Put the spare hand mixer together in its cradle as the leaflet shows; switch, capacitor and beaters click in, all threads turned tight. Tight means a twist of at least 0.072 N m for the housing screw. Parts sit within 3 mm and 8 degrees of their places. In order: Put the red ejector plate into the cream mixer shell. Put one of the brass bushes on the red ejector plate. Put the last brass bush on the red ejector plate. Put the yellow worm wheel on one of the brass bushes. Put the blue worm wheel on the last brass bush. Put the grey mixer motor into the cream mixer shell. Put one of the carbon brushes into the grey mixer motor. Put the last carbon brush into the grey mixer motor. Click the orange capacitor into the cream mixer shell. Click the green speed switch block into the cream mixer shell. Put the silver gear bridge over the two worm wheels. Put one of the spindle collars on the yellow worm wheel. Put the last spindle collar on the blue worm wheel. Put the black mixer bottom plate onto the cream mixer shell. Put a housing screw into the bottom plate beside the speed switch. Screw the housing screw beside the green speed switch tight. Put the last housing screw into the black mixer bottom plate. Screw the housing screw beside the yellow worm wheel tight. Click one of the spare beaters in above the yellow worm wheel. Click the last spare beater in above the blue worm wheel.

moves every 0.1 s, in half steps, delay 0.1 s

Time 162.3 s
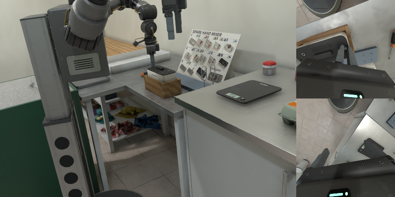C521 R521551510500600500530500595110e494469453 L496615656500600500502500600008e471521704

L500500500
hold
L500500500500526500500
L500500500500572500500
L500500500500606500500e500500500
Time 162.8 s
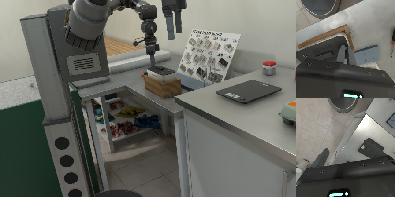C521 R521551510500600500530500595110e494469453 L496615656500600500515500599008e471521705

L500500500500620500500
L500500500500622500500
L500500500500624500500e500500500
L500500500502624499500
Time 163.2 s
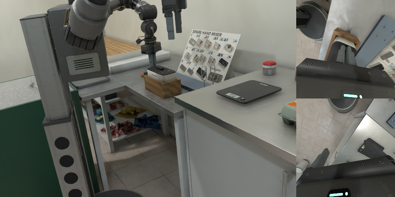C521 R521551510500600500530500595110e494469453 L496615656500600500583500555008e471522705

L500500500502622499500
L500500500500622500500e500498500
L501500502500622500500
L501500502500622500500
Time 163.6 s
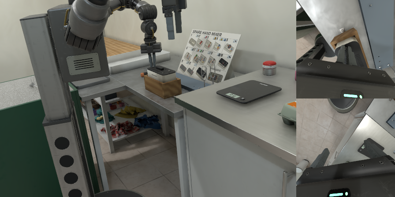C521 R521551510500600500530500595110e494469453 L496615656500600500596500472008e471522705

L503500501500622500500e499500503
L503500501500624500500
L503500501499624498500
L502500499499622498500e501498497
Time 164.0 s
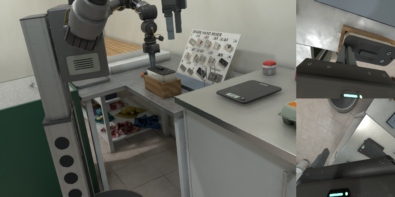C521 R521551510500600500530500595110e494469453 L496615656499600500541500409007e471522705

L502500499499622498500
L502500499499622498500
L502500499499622498500
L502500499499624498500e499498498
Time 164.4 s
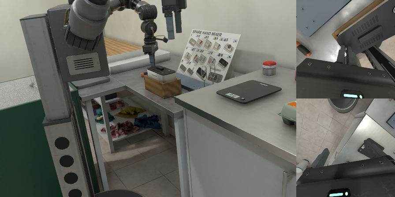C521 R521551510500600500530500595110e494469453 L496615656500600500458500409007e471522705

L502500499499624498500
L502500499500624500500
L502500499500622500500
L501500497500622500500e501498502
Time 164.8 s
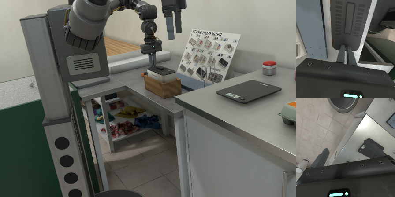C521 R521551510500600500530500595110e494469453 L496615656500600500403500475007e471522705

L501500497499622498500
L501500497499622498500
L501500497500622500500e502502499
L499500498500596500500
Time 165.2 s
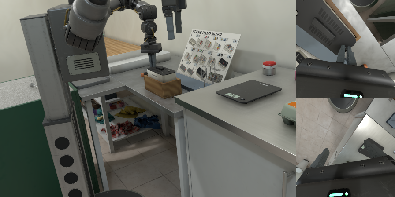C521 R521551510500600500530500595110e494469453 L496616656500600500418500557008e471523705

L499500498500552500500
hold
hold
hold
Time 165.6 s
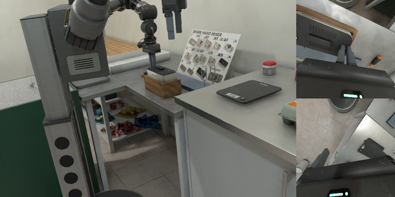C521 R521551510500600500530500595110e494469453 L496616656500600500441500581007e471523705

L499500498500500500510
L499500498500500500508
hold
L500500500
L501500502500474500500
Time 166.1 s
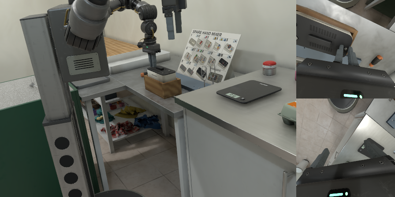C521 R521551510500600500530500595110e494469453 L496616655500600500441500581015e471523705

L501500502500428500500e500496500
L500500500500392500500
L499500498500380500500
L499500498500378500500e499496503
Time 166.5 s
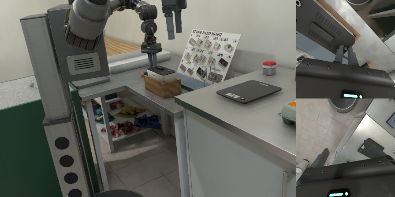C521 R521551510500600500530500595110e494469453 L497616656500600500413500549016e471522705

L500500500500380500500
L500498500500378500500
L500498500500378500500e500500500
L500500500500378500500
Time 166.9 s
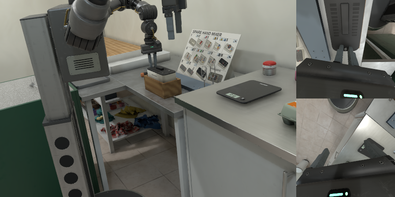C521 R521551510500600500530500595110e494469453 L497616656500600500406500465016e471522705

L500500500500378500500e500496500
L500500500500378500500
L500500500500378500500e501496497
L500500500500378500500
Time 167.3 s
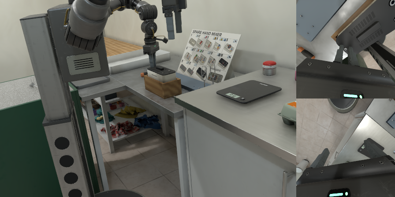C521 R521551510500600500530500595110e494469453 L497616656500600500466500406016e471522705

L500500500500378500500
L498500501500378500500e498500501
L500500500500378500500
L500498500500378500500e501494497
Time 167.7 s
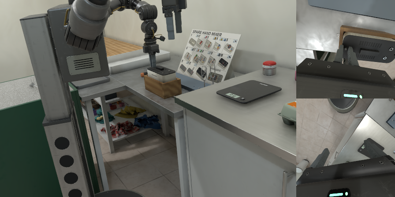C521 R521551510500600500530500595110e494469453 L496616656500600500549500413016e471522705

L500500500500376500500
L500500500500378500500
L500500500500378500500e500498500
L500500500500378500500
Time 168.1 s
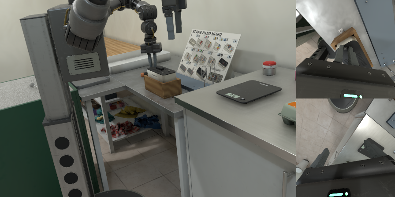C521 R521551510500600500530500595110e494469453 L497616656500600500598500481016e471522705

L500500500500378500500
L499500498500378500500e501496502
L500500500500378500500
L500498500498378501500
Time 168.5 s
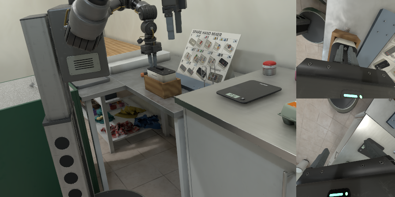C521 R521551510500600500530500595110e494469453 L497616656501600500578499562016e471522705

L500500500498378501500e498498501
L498500501500404500485
L500500500500450500500
L499500498500484500500
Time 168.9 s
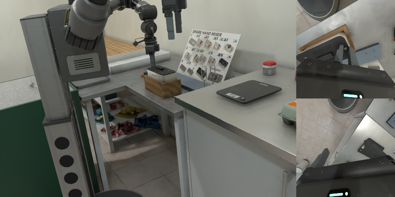C521 R521551510500600500530500595110e494469453 L497616656501600500509500600015e471521705

hold
L500500500500526500500
L500500500500572500500
L500500500500608500500e501500497
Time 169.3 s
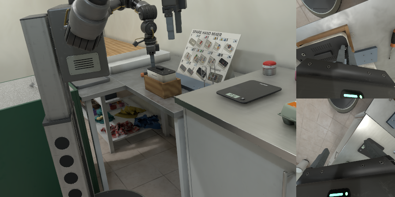C521 R521551510500600500530500595110e494469453 L496616656500600500508500600007e471521705

L500500500500622500500
L500500500500622500500
L500500500500622500500e501500497
L500500500500622500500
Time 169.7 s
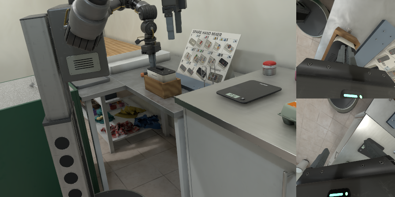C521 R521551510500600500530500595110e494469453 L496616656500600500577500564007e471522705

L500500500500624500500
L500500500502622499500e502500499
L500500500502622499500
L500500500500622500500
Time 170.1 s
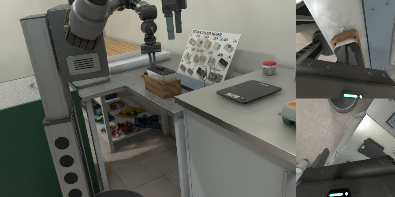C521 R521551510500600500530500595110e494469453 L496616656500600500598500482007e471522705

L502500499500622500500e499498503
L502500499500624500500
L502500499500624500500
L502500499499622498500e499500498
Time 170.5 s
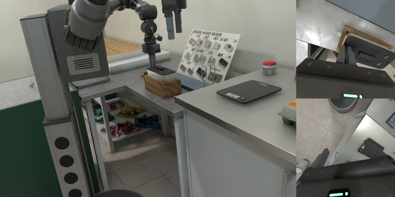C521 R521551510500600500530500595110e494469453 L496616656500600500550500413007e471522705

L502500499499624498500
L502500499499622498500
L502500499500622500500
L502500499500622500500e499498503
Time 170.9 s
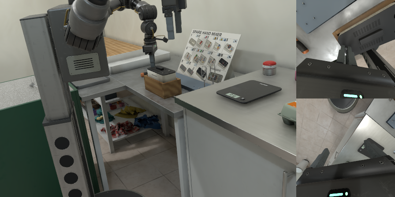C521 R521551510500600500530500595110e494469453 L496616656500600500466500406007e471522705

L502500499500622500500
L502500499500622500500
L502500499500624500500e499500503
L501500497500622500500
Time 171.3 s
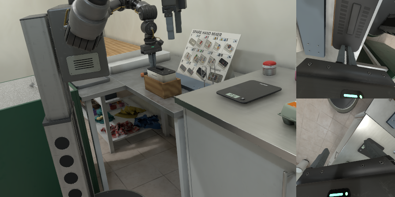C521 R521551510500600500530500595110e494469453 L496616656500600500407500464007e471523705

L501500497500622500500
L501500497500622500500e499498503
L501500497498622501500
L499500498498596501500
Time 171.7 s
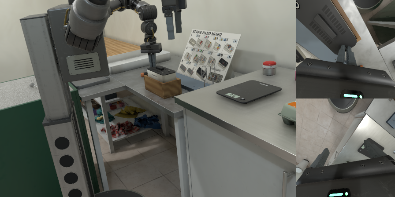C521 R521551510500600500530500595110e494469453 L496616656500600500412500548007e471523705

L499500498500552500500
hold
hold
hold
